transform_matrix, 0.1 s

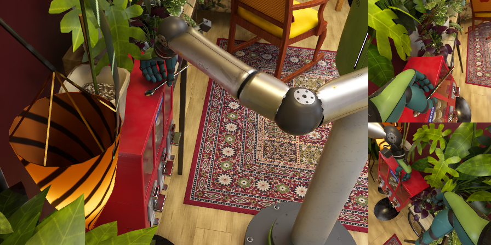R 485 -140 1258, 0 0 -100, 98 21 0, 96, tips 15 -12 123, 21 106 124, 4 106 125, -13 107 122, -28 104 102. L 636 84 1072, -12 1 -99, -56 83 7, 21, tips 15 -29 124, 21 -65 125, 4 -65 125, -13 -65 122, -28 -67 109. Camera 589 981 1739, -1 -73 -68, -100 -2 3
right matrix: -0.213 0.977 0.000 0.485 0.977 0.213 0.001 -0.140 0.001 0.000 -1.000 1.258; gripper: 0.096; thumb: 0.015 -0.012 0.123; index: 0.021 0.106 0.124; middle: 0.004 0.106 0.125; ring: -0.013 0.107 0.122; little: -0.028 0.104 0.102
left matrix: -0.822 -0.556 -0.121 0.636 -0.561 0.828 0.006 0.084 0.097 0.073 -0.993 1.072; gripper: 0.021; thumb: 0.015 -0.029 0.124; index: 0.021 -0.065 0.125; middle: 0.004 -0.065 0.125; ring: -0.013 -0.065 0.122; little: -0.028 -0.067 0.109

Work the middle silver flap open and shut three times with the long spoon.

right matrix: -0.214 0.977 0.000 0.485 0.977 0.214 0.000 -0.140 0.000 0.000 -1.000 1.258
left matrix: -0.815 -0.568 -0.110 0.637 -0.571 0.821 -0.003 0.081 0.093 0.060 -0.994 1.076; gripper: 0.026; thumb: 0.015 -0.027 0.124; index: 0.021 -0.066 0.125; middle: 0.005 -0.070 0.126; ring: -0.013 -0.066 0.122; little: -0.028 -0.069 0.109
